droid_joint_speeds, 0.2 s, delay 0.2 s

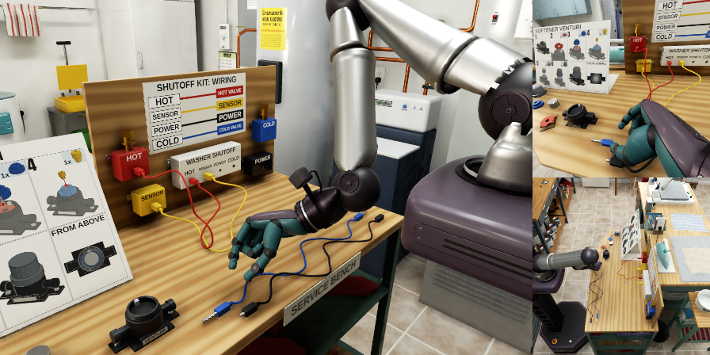R joints 9 68 35 137 0 -64 12, 369 246 75, 6 64 -76, 100 -9 0, 15, tips 15 26 124, 15 68 125, 6 43 74, -10 40 66, -22 39 60. Torso joints 824. Base. Camera -41 624 467, 64 -68 -37, -72 -69 2

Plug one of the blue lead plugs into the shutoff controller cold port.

[-0.01, 0.02, -0.01, -0.03, -0.01, 0.01, 0.00, 0.85, 0.000, 0.000, 0.000, 0.000, 0.000, 0.000, 0.000, 0.000, 0.000, 0.000, 0.000, 0.000, 0.000, 0.000, 0.000, 0.000, 0.000, 0.000, 0.00]
